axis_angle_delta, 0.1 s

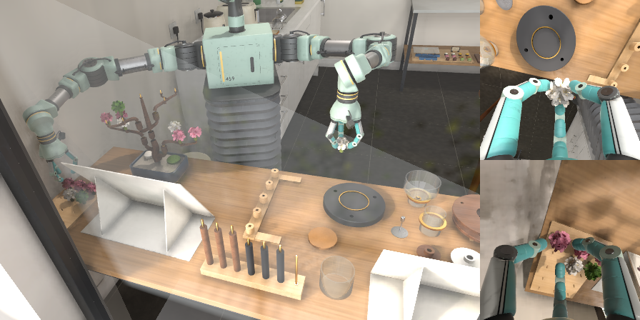R 390 -699 831, -1 0 -100, 50 87 0, 47, tips 0 -32 146, 27 15 146, -27 16 146. L 512 315 958, 0 -1 -100, 40 -91 1, 34, tips 0 25 146, 23 -12 146, -21 -12 146. Base. Camera 1466 24 1577, -82 -4 -57, 1 100 -8

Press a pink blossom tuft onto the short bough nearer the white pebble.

right position: 0.0 0.0 -3.1; rotation: 0.21 -0.97 0.08 0.3; gripper: 4.3; thumb: 0.0 0.1 0.0; index: -0.2 0.0 0.0; middle: 0.1 -0.1 0.0
left position: 0.0 0.0 0.0; gripper: 1.9; thumb: 0.1 -1.3 -0.5; index: -1.6 1.2 -0.9; middle: 1.0 0.7 -0.4
base: 0.0 0.0 0.0
